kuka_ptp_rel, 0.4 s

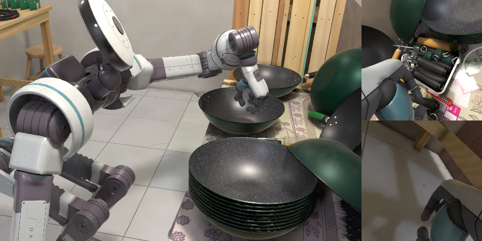R joints 49 34 -45 96 -16 -70 84, 630 -251 43, -1 -9 -100, 86 -50 4, 4, tips 24 41 133, 27 76 135, 9 54 93. L joints 119 60 -45 125 82 -111 33, 654 289 737, -29 26 -92, -88 30 36, 2, tips 24 -42 133, 27 -74 135, 8 -54 93. Torso joints 29. Base. Camera 833 -1009 1347, -28 84 -46, 95 32 2

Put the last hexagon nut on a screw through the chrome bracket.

R: PTP_REL {A1 0.91, A2 -0.26, A3 0.29, A4 -1.56, A5 0.41, A6 1.11, A7 -0.38}
R: GRIP(4.1)
L: GRIP(1.9)
